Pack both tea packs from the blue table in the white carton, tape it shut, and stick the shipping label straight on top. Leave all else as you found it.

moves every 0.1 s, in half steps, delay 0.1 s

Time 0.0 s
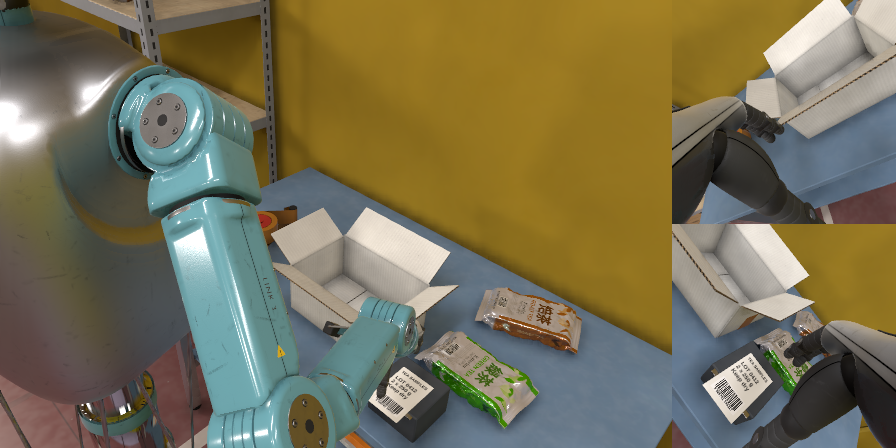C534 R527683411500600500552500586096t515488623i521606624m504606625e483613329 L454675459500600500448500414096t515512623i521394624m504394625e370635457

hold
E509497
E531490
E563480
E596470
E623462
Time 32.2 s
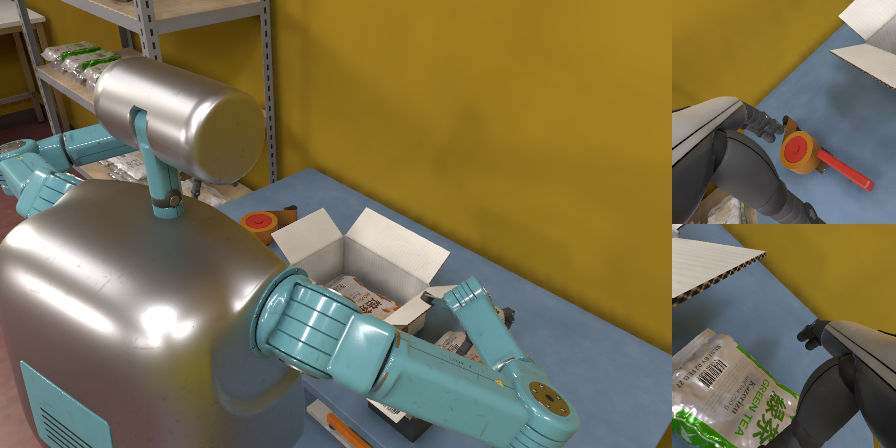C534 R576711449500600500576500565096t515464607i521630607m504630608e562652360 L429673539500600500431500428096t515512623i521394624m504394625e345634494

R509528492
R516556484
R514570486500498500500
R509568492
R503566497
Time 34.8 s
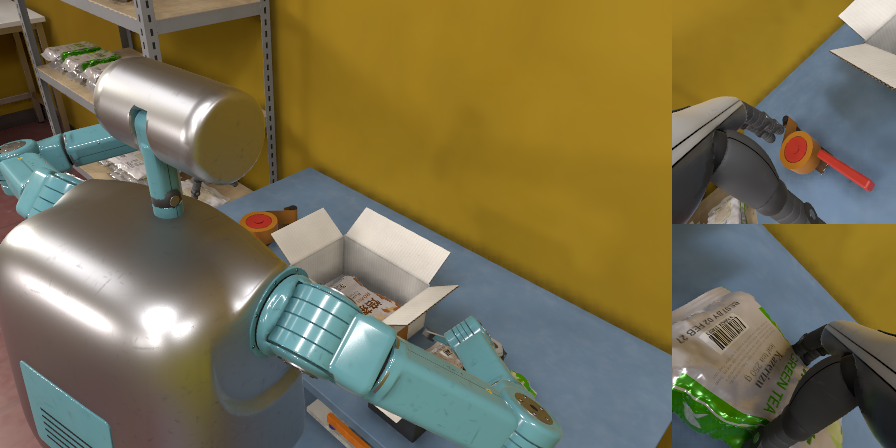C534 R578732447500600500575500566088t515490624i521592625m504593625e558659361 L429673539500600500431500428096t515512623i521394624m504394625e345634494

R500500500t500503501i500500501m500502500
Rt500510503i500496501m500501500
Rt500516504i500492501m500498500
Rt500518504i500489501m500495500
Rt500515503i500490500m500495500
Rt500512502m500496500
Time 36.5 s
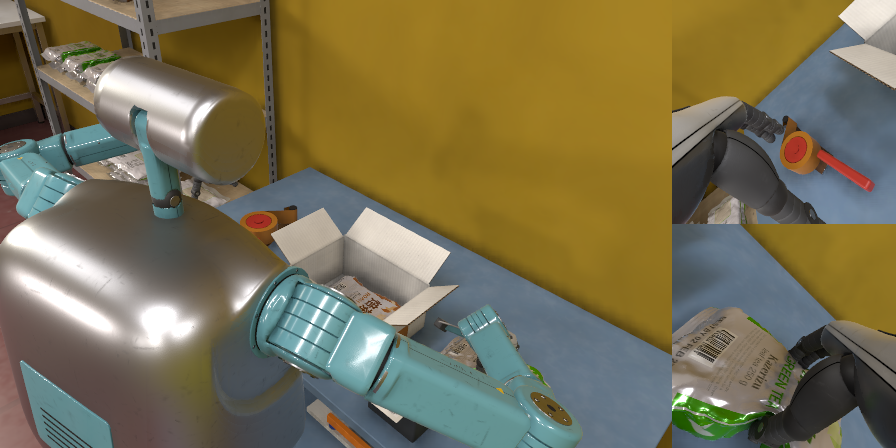C534 R583719442500600500575500566060t515507625i521579625m504585625e561652355 L429673539500600500431500428096t515512623i521394624m504394625e345634494

R506390495t500505500i500495500
R502384499t500503499
R500384500t500501499i500497500m500498500
R500384500t500501500i500498500
R494386505m500497500e509464505
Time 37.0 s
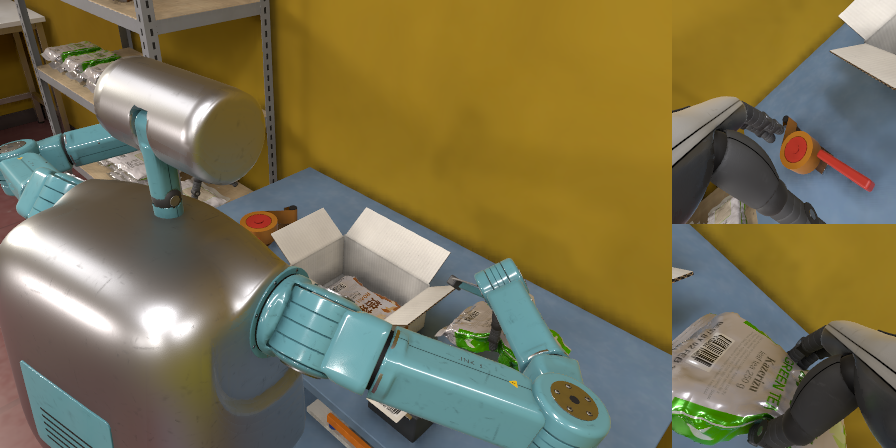C534 R584690440500600501575499566061t515504624i521578625m504583625e564640350 L429673539500600500431500428096t515512623i521394624m504394625e345634494

R483388514t500503500
R465400529m500498500
R444422549498498501500t500503500
R428448564
R419474572499498498500i500498500
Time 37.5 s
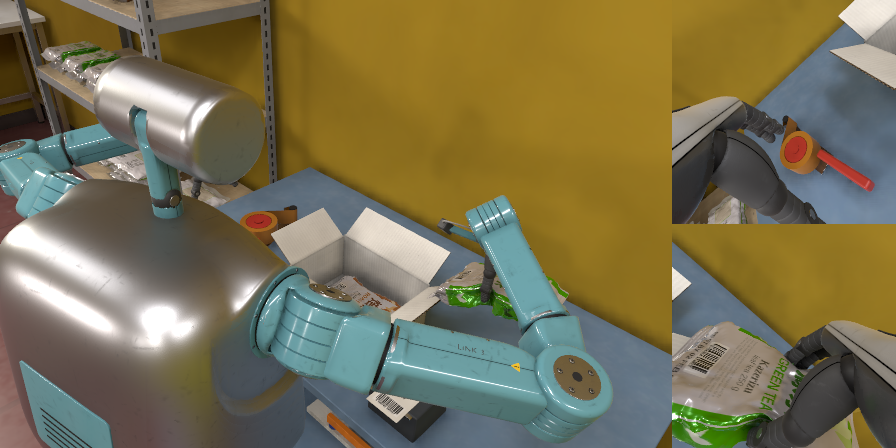C534 R576666448500600500575500566063t515502624i521578626m504583626e567635358 L429673539500600500431500428096t515512623i521394624m504394625e345634494

R413490574
R412496575500498500500e490516604
R412498575e483512602
R413498574t500503500e474510604
R412500575500498500500e466508603
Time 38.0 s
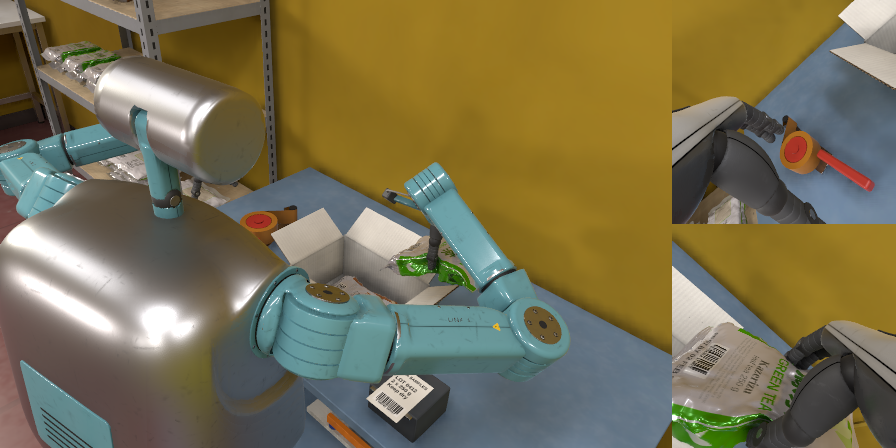C534 R554664467500600500574500567064t515502624i521579626m504583626e565640385 L429673539500600500431500428096t515512623i521394624m504394625e345634494

R412500575e459504601
R412500575e452500596
R413498574e446498591
R413506574501498502500i500499500e442498584
R415518573
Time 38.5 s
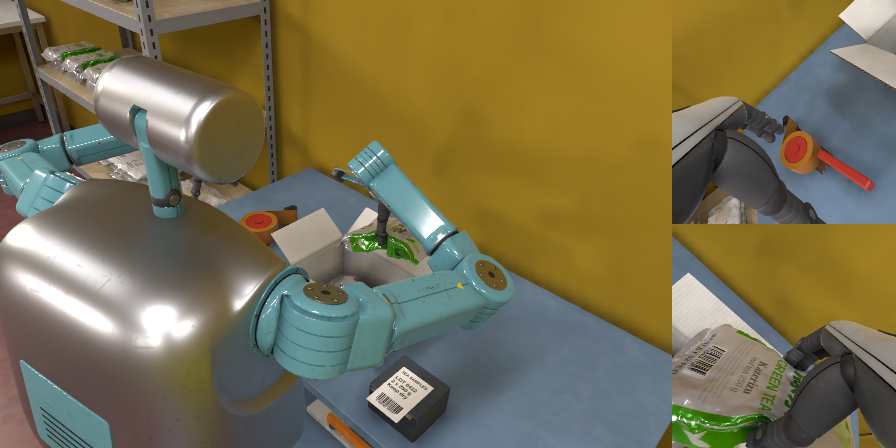C534 R531664487500600500573500568064t515502624i521578626m504583626e554641411 L429673539500600500431500428096t515512623i521394624m504394625e345634494

R432546559502498499500
R458576534502498499500
R482578512
R497544503
R500510500
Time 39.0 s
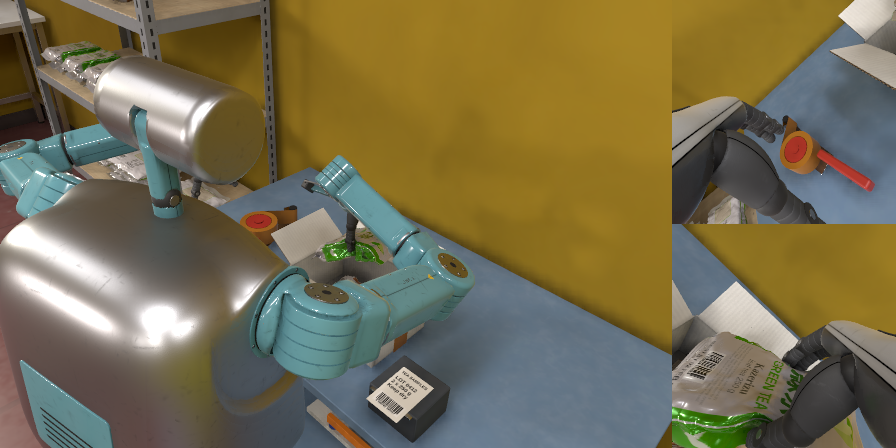C534 R518678497500600500572500569064t515502624i521579626m504583626e542647422 L429673539500600500431500428096t515512623i521394624m504394625e345634494

hold
hold
hold
hold
hold
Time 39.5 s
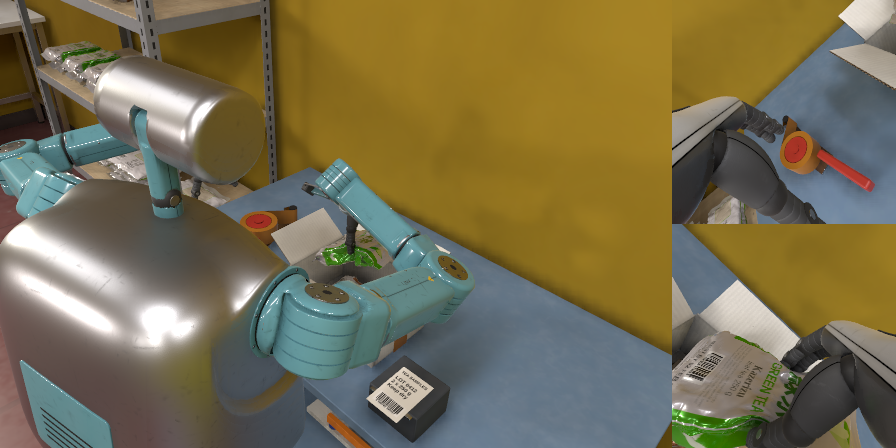C534 R518679497500600500572500569064t515502624i521579626m504582625e542648422 L429673539500600500431500428096t515512623i521394624m504394625e345634494

hold
hold
hold
hold
R498504501
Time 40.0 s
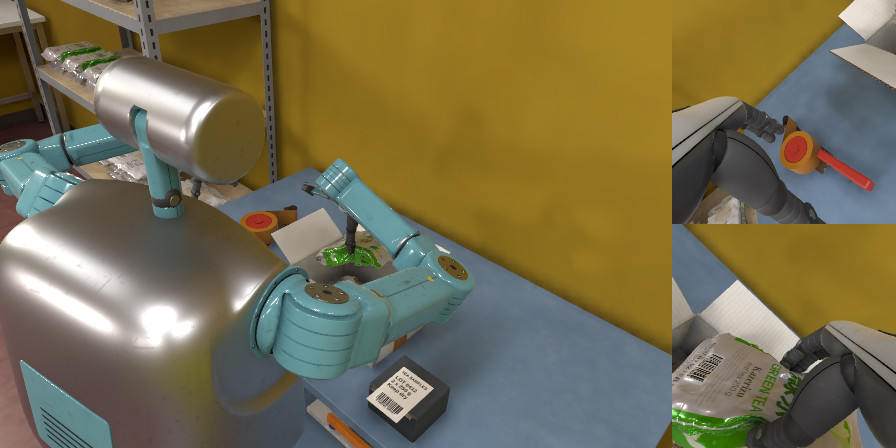C534 R518679497500600500572500569064t515502624i521579626m504582625e542648421 L429673539500600500431500428096t515512623i521394624m504394625e345634494

R490534510
R482566520e479524507
R482586520e477532503
R487590513e479536497
R495588504e485536489
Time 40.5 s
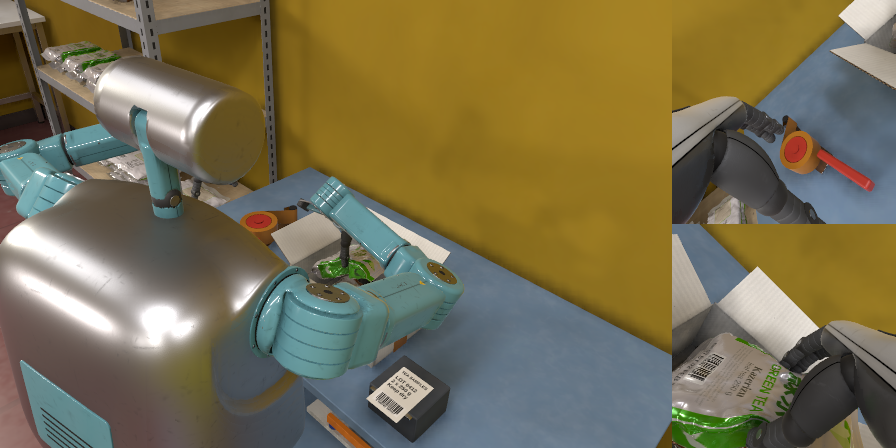C534 R516693500500600500572500569064t515502624i521579626m504582625e539652422 L429673540500600500431500428096t515512623i521394624m504394625e345634494

R502582496e490534485
R510570490e499530480
R514558483e505524478
R516550484
R513544487
